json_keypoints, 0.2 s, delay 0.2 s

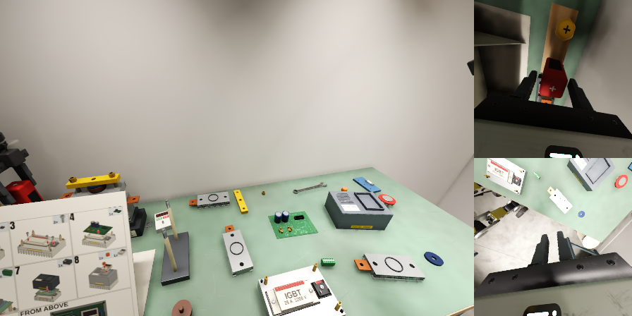R 440 -341 376, 0 1 -100, 90 -44 0, 18. L 389 653 207, 0 0 -100, 92 39 0, 62. Base. Camera 129 17 522, 85 17 -50, 19 -98 0
{"right": {"points": [439.7, -341.2, 496.2, 422.7, -332.3, 376.3, 456.4, -348.8, 376.2]}, "left": {"points": [388.2, 653.4, 327.1, 426.4, 669.1, 207.2, 350.9, 637.6, 207.0]}, "base": [0.0, 0.0, 0.000]}

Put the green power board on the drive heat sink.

{"right": {"points": [439.7, -341.2, 496.3, 422.7, -332.4, 376.3, 456.5, -348.8, 376.2]}, "left": {"points": [385.3, 617.4, 381.3, 423.4, 633.0, 261.4, 347.9, 601.6, 261.2]}}
